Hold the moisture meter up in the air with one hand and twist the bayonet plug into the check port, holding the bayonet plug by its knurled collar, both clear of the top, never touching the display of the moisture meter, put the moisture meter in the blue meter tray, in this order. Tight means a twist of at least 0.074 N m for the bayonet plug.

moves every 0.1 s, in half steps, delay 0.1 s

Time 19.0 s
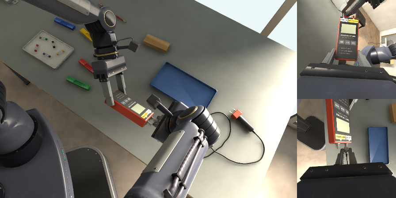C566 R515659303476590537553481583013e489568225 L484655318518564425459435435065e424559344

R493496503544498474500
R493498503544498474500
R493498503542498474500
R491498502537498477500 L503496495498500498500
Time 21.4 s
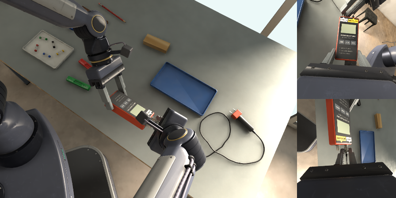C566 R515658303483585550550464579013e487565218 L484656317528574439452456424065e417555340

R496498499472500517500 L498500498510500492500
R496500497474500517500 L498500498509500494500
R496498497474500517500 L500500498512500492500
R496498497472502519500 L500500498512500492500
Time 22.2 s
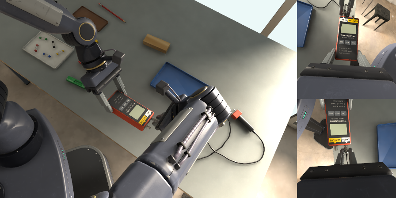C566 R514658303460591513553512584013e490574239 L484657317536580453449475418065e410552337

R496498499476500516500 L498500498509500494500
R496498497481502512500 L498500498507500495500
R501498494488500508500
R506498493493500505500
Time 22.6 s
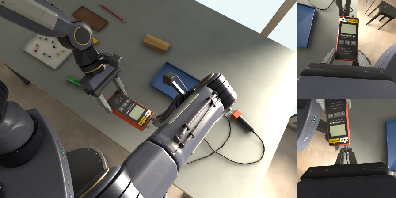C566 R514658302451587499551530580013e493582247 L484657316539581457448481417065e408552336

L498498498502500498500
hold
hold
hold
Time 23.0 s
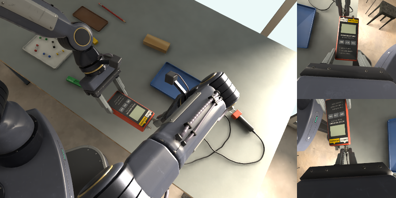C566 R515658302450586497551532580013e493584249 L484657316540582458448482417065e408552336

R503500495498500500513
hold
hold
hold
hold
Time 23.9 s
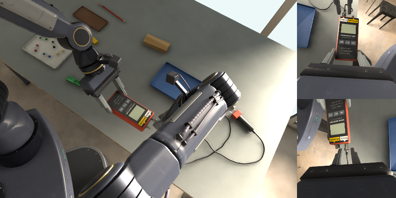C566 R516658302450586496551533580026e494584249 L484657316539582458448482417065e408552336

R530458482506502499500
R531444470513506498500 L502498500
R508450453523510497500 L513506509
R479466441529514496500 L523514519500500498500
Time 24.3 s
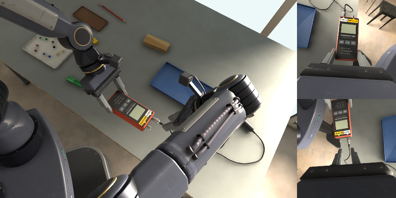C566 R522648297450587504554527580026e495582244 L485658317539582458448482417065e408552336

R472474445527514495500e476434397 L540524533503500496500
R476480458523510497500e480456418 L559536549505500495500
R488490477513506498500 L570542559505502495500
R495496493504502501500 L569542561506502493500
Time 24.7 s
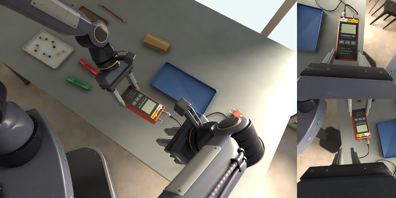C566 R517644287454585525561510579026e489568223 L495665326540582460447485417065e420555340

L573538564507500493500
L573532564507500493500
L575526564507500493500
L575520564505500495500
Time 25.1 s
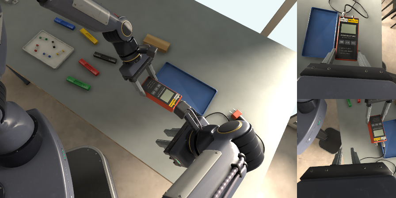C566 R517643287454585526562510578026e489567222 L511673340543583463446491417065e435564346

L577514565505500495500
L575512564507500493500
L561508553507500493500
L543504537
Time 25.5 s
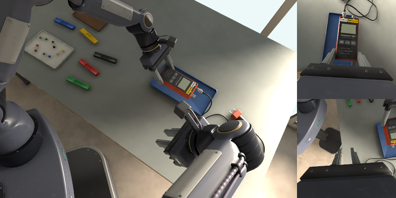C566 R517643287454585526561510578026e489567222 L528677354545583467445497417065e447575349

L523500519
L507498506
hold
L498496498500500498500
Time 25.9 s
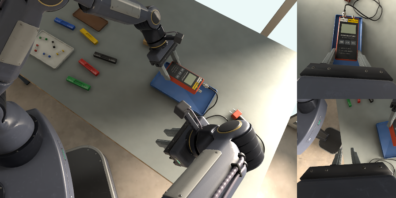C566 R517643287454585526561510578026e489567222 L533678358546583468445498417065e451579350

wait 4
R498498500
hold
hold
L498508500
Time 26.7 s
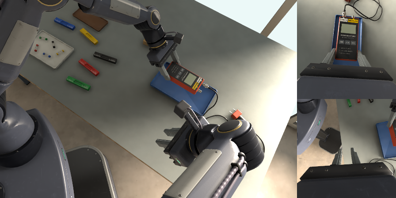C566 R517643287454585526561510578026e489567222 L533678358546583468445499417065e451579350

L498520500
L500532500
L500538500
L498536498
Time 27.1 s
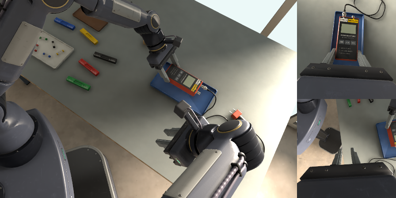C566 R517643287454585526561510578026e489567222 L533684358546583468445499417065e452582352

L498528498
L498518500
L498510500
hold
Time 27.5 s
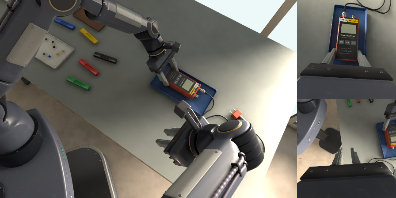C566 R517643287454585526561510578026e489567222 L533690358546583468445499417065e454586354

hold
L498498498
L498498498500500500500
hold
L498498498500500500519
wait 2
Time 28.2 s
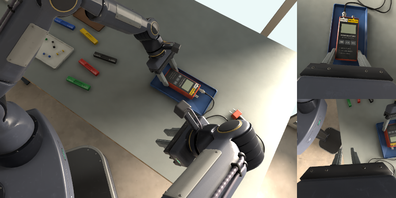C566 R517643287454585526561510578026e489567222 L533691358546583468445499417065e454586354

hold
hold
hold
L498496500
L496486501
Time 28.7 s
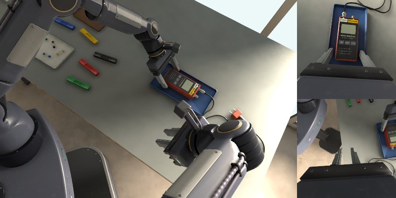C566 R517643287454585526561510578026e489567222 L533691358546583468445499417084e454587354

L493474503
L489456506
L484440509
L477428514
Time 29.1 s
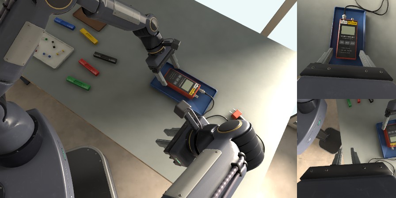C566 R517643287454585526561510578026e489567222 L531685359546583468445499417084e452583353

L472422517
L470420518
L470422518
L477438514
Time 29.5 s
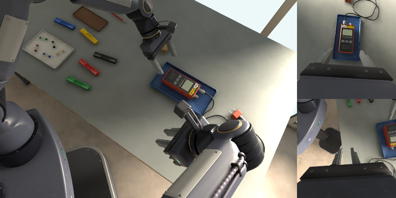C566 R517643287454585526561510578026e489567222 L526669363547583468445499416084e444573350

L484460509
L491480502
hold
L498498498
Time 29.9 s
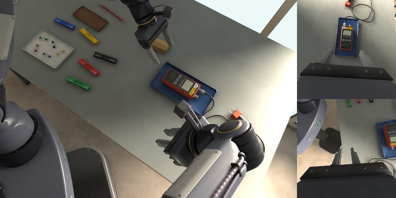C566 R517643287454585526561510578026e489567222 L522659365546583468445499416084e439568349

hold
hold
hold
hold
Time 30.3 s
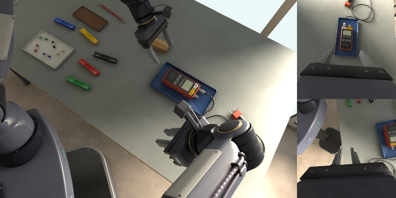C566 R517643287454585526561510578026e489567222 L522659365546583468445499417084e439568349

hold
hold
hold
hold
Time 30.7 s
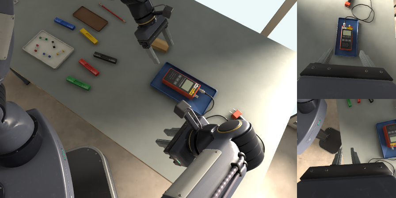C566 R517643287454585526561510578026e489567222 L522659365546583468445499417084e439568349

done
